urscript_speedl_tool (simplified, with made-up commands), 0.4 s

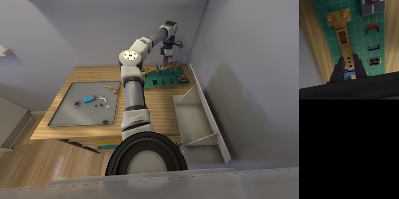R 116 447 652, -1 100 0, 15 0 -99, 22. Base. Head -3 54. Camera 570, 0 81 58, 100 0 0

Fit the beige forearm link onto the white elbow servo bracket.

speedl(in_tool([0.011, -0.002, 0.018, 0.01, 0.00, 0.02]), a=5)
rq_move(254)
set_base([0.000, 0.000, 0.000])
set_head([0.00, 0.00])
